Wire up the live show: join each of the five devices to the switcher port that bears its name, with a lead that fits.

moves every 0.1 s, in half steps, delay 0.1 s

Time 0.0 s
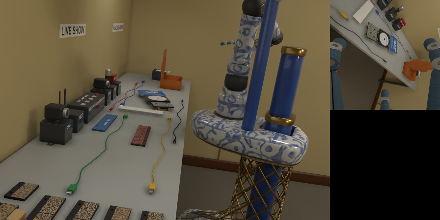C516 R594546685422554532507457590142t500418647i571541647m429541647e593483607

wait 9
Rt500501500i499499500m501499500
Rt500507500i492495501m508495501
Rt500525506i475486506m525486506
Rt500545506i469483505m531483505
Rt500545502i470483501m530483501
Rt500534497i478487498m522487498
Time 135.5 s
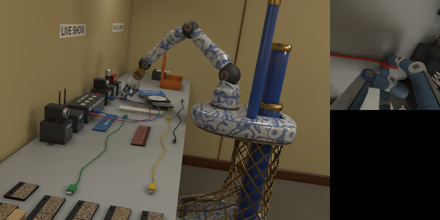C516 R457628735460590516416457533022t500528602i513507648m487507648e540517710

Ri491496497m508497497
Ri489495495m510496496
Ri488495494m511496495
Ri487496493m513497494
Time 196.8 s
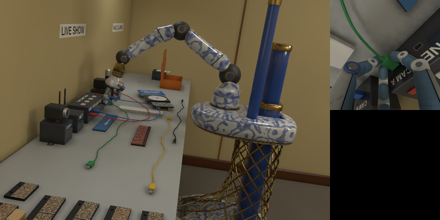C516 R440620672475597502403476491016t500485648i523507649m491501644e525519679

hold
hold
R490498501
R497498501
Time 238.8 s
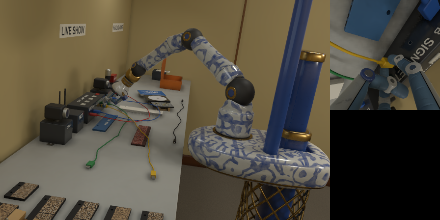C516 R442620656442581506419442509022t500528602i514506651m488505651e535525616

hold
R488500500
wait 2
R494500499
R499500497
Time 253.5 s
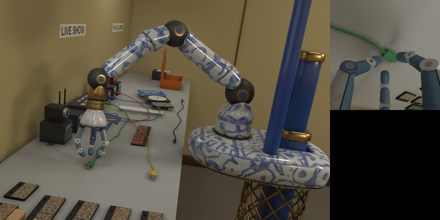C516 R450622508498598482506482402032t500483647i528516647m480511647e513518555

R497524494532504498500
R499522497520502498500
R500520500
R502512501
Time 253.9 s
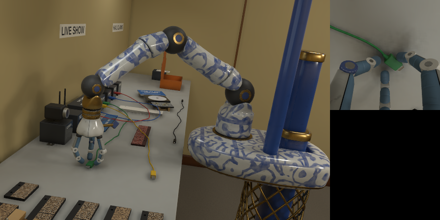C516 R450628507500600500504500400032t500483647i528516647m480511647e512523542

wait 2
Ri500501500
Ri500502500m500501500
R500498500i501503500
R503496499
Ri501500500
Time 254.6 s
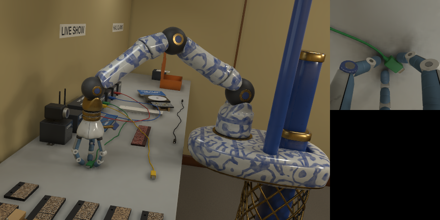C516 R450628507500600500504500400032t500483647i528517647m480512647e511524542

Ri500499500
Rm500499500
Ri499499500
hold
Rt500509500i492495500m511494500
Ri492495500
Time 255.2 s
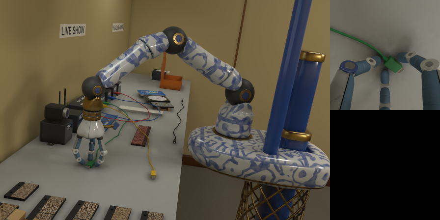C516 R451628507500600500504500400032t500483647i528517647m480511646e511524542

hold
hold
Rt500504499i495496499m506497499
Rt500506498i493495498m509495498
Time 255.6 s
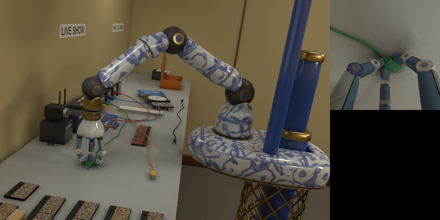C516 R451628507500600500504500400016t500490647i522513647m489506648e511524542

Rt500507497i491493497m511494496
Ri489493496m512495495
Rt500507496i487492495m512496493
Ri485492493m512497491
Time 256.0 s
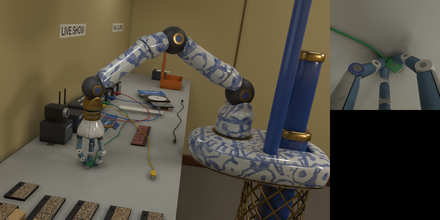C516 R451628507500600500504500400013t500492647i522512648m491504648e511524542

hold
hold
Rt500499500i498500499m501500500
Ri496499499
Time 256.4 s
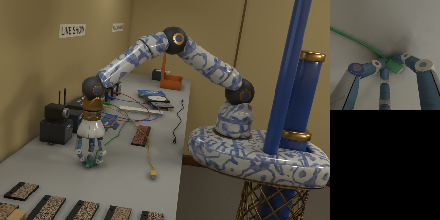C516 R451628507500600500504500400013t500492646i522512647m490505646e511524542

R501500498t500498501i493498498m503501501
Ri491497497m505501500
Rt500501500i489496496m507501499
Rt500502500i488495495m509501497
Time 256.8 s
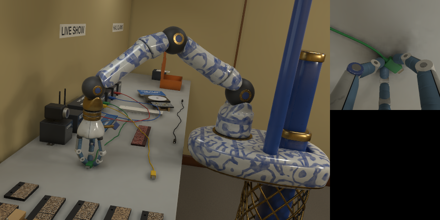C516 R451628507500600500504500400015t500490647i522513647m490505648e511524541

Rt500504499i486494494m510501495
hold
R500492500
R500482500t500500499i498498500m503500499
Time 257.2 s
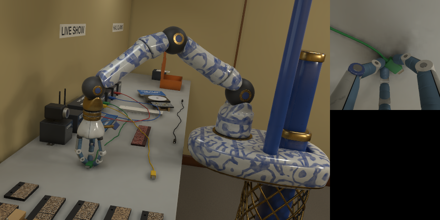C516 R451628507500600500504500400013t500492647i521513647m490505648e512523541

R500468500t500500498i497497499m504500498
R502458501i496495499m506500497
R500466500t500502498i493495497m508500496
R500484500t500503499i490495496m508500496
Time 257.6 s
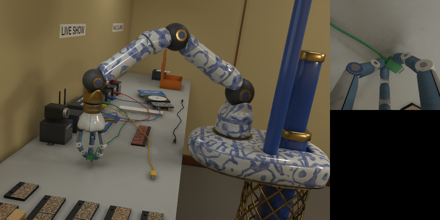C516 R451621507499600500504500400015t500491646i523511648m490505647e513520542

Rt500504500i487495495m509500496
hold
hold
R499484506498504499500
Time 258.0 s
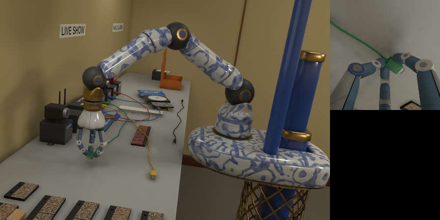C516 R451620507500600500504500400013t500492647i522512647m491505647e514520542

R497468512497510501500
R496466526494520503500
R496474535489530503500
R493480540489534503500
